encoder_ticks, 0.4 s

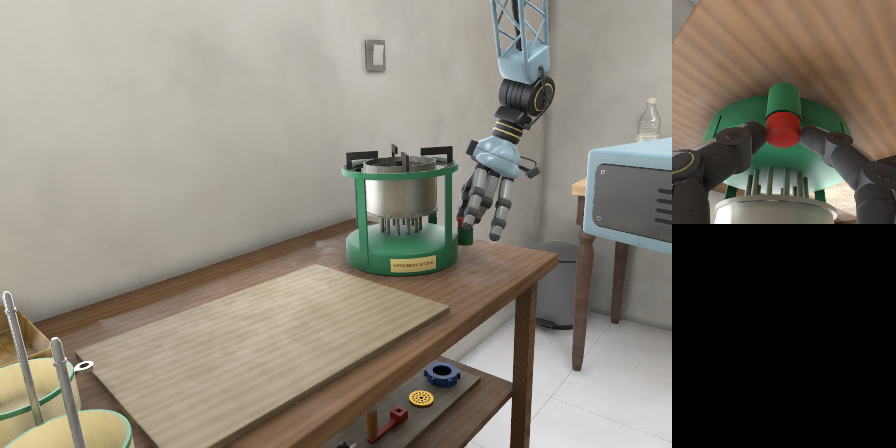R joints -9 47 -33 115 76 50 126, 672 -61 88, 18 38 -91, -91 43 0, 27, tips 0 -27 176, 30 102 173, 0 23 178, -30 102 172. Torso joints 542. Camera -122 626 358, 88 -41 -26, -44 -90 -6
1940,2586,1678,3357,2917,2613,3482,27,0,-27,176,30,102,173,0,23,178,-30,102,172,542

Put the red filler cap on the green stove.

1939,2585,1677,3356,2915,2613,3483,30,0,-28,176,30,102,173,0,25,178,-30,101,173,542
